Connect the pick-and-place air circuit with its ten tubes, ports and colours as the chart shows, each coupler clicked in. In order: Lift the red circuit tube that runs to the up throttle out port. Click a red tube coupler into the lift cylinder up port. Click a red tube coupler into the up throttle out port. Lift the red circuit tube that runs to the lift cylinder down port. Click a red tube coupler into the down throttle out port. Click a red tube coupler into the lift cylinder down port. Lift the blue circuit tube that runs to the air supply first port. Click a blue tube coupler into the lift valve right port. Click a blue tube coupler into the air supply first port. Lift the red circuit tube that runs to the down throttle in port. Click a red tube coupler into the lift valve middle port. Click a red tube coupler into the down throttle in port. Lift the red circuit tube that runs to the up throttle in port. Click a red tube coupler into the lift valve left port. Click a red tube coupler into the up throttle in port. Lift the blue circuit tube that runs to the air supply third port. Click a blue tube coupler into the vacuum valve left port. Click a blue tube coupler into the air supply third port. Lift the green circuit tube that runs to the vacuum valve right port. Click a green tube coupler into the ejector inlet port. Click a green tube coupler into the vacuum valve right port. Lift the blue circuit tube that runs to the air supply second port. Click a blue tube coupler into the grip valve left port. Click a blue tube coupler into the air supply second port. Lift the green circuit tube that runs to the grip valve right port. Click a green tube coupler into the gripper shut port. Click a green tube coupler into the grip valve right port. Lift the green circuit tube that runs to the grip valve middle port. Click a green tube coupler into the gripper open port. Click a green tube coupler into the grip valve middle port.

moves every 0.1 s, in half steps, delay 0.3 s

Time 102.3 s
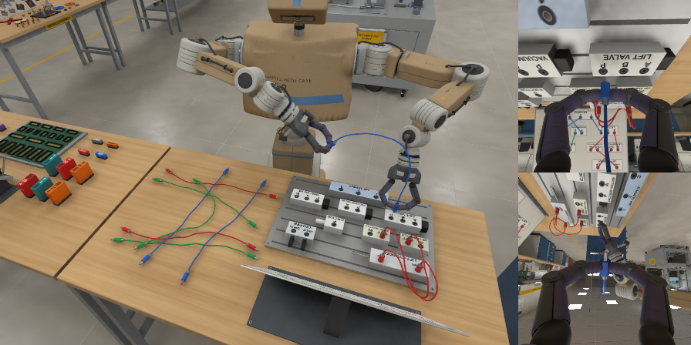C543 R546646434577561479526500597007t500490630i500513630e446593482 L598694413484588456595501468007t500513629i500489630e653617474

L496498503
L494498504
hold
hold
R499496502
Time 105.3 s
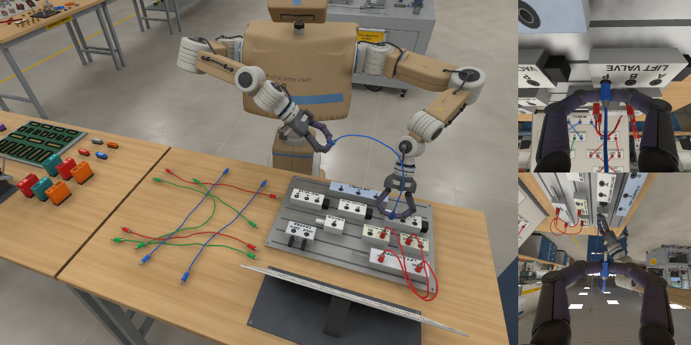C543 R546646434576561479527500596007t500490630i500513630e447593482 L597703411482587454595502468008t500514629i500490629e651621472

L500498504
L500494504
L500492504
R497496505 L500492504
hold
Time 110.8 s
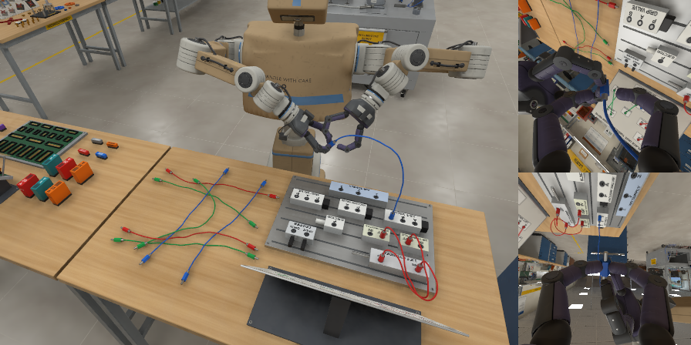C543 R546646434576561479527500596007t500490630i500513630e447593482 L546644433434569469575562479030t500524630i500477631e644600469

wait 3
L496496503t500495500i500505500
L497496501
L497496501i500505500
Lt500497500i500505500
Li500505500
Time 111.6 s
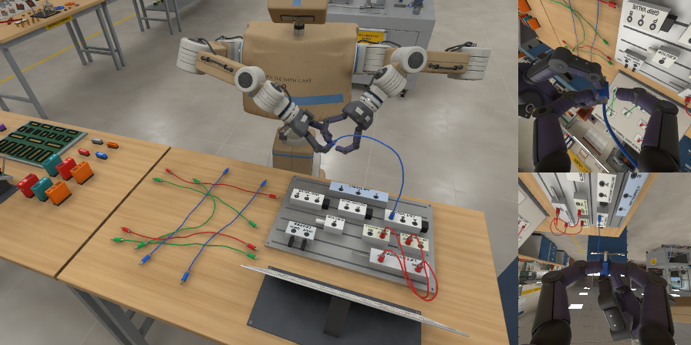C543 R546646434576561479527500596007t500490630i500513630e447593482 L545644433434568468575562479025t500521630i500479631e644600469

Lt500497500i500505500
Lt500497500i500505500
Lt500496500i500501500
Lt500496500i500499500
Lt500498498i500505497
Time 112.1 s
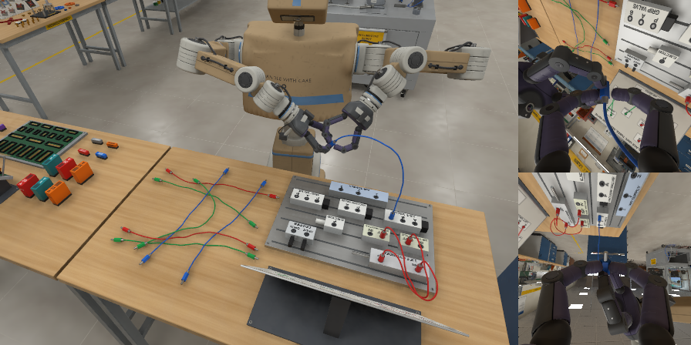C543 R546646434576561479527500596007t500490630i500513630e447593482 L545644432434568468575562479014t500516630i500486631e644600469

Li500507497
Lt500498498i500508497
Lt500497498i500507497
Lt500496498i500507497
Rt500513491i500482489 Lt500495498i500508497
Rt500505497i500493497 Lt500495497i500509496
Rt500499500i500501500 Lt500494497
Rt500497500i500503500 Lt500493496i500510495
Rt500494500i500505500 Li500511495
Rt500488501i500510500
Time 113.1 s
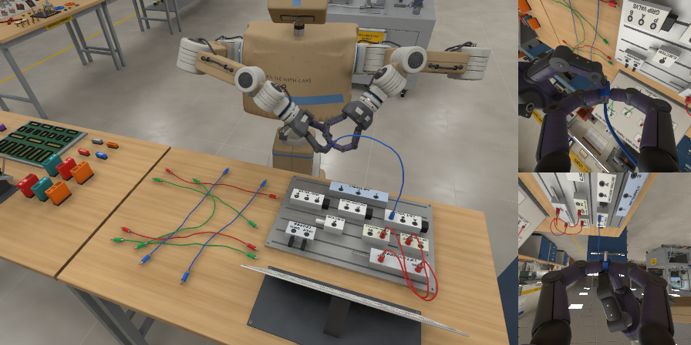C543 R546646434576561479527500596007t500489630i500513630e447593482 L545644432434568468575562479008t500514630i500489630e644600469

Rt500491500i500506500 Lt500492496i500512494
Rt500496499i500503500 Lt500491495i500513493
Lt500490495i500514492
hold
Lt500490494i500516491
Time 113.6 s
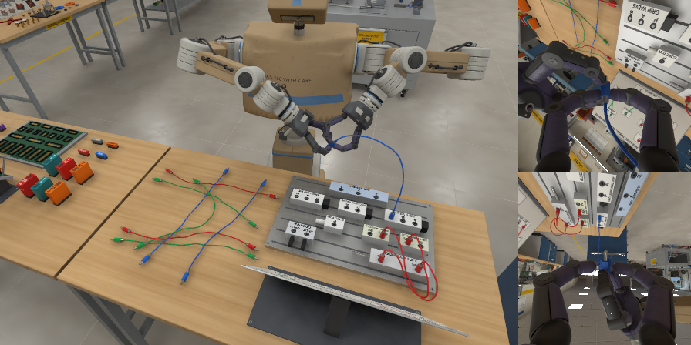C543 R546646434576561479527500596027t500478631i500521630e447593482 L545644432434568468575562479007t500514630i500490630e644600469

hold
R495498504 Lt500489493i500517489
R478504509e484496505
R455506513 L501496503t500488492i500519488
R432490519501500503500 L516498504497502496500
R419476526503500508500 L538502504493506492500t500487492i500520487
R408486534504500513500 L559524508486514484500
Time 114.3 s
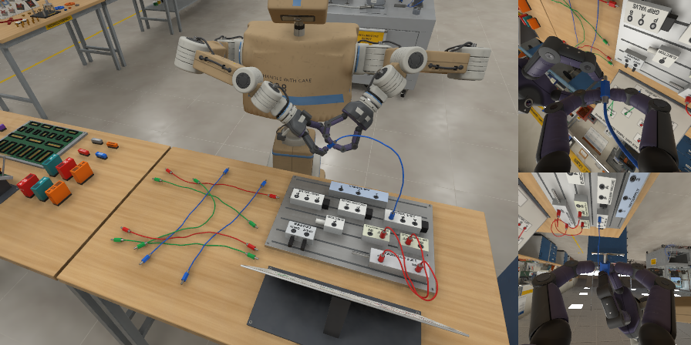C543 R542647435576561478527500596026t500478630i500521630e442592483 L546644432434568468575563479007t500513630i500489630e644601469

R404502538505500516500 L571546511479522476500t500486491i500521486
R401516539507500517500 L573562511477526470500
R400522537507502517500e452482541 L572568512480526469500t500485490i500522484
R399526538506502519500 L573570515482528470500
R404528538506500519500 L571568514482530470500t500484489i500524483
